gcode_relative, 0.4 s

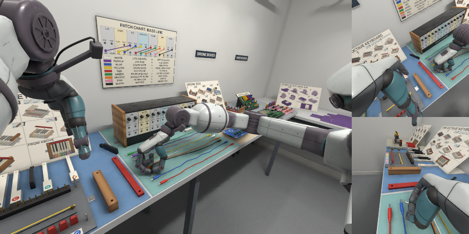R 656 170 6, -31 14 -94, 51 86 -4, 0, tips 24 43 132, 28 67 135, 9 56 79. L 624 387 235, -23 -13 -96, -96 16 21, 83, tips 21 14 152, 22 -126 154, 8 -54 93. Base. Camera 226 441 450, 70 -62 -36, -64 -76 7

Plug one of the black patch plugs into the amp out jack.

T1 G91 G1 X-0.8 Y6.8 Z3.0 A0.4 B-0.2 C-10.8 S0.0
T1 M100 (thumb) 0.5 -4.8 1.7
T1 M100 (index) -0.3 3.8 2.0
T2 G91 G1 X0.0 Y0.0 Z0.0 A0.0 B0.0 C0.0 S83.7
